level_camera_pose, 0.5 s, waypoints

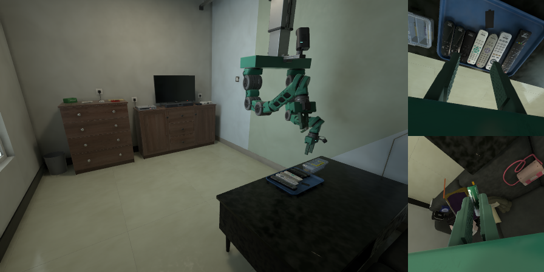R 499 253 881, 1 91 -41, 100 0 3, 12. L 793 556 1295, -4 100 6, -83 0 -56, 52. Base. Camera 1279, 0 31 95, 100 0 0
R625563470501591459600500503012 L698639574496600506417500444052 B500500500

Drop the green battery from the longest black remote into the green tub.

R625539470501591459600500503007 L698615574496600506417500444052
